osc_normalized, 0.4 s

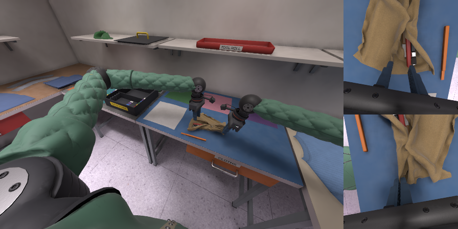R 660 -64 802, -2 24 -97, 100 9 0, 2. L 699 111 817, -3 -13 -99, -97 25 0, 34. Base. Camera 140 35 1306, 69 31 -66, 41 -91 0

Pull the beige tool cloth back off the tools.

[0.000, 0.000, 0.000, 0.000, 0.000, 0.000, 1.00, -0.069, -0.062, -0.039, -0.048, 0.007, 0.241, 0.63, 0.000, 0.000, 0.000]
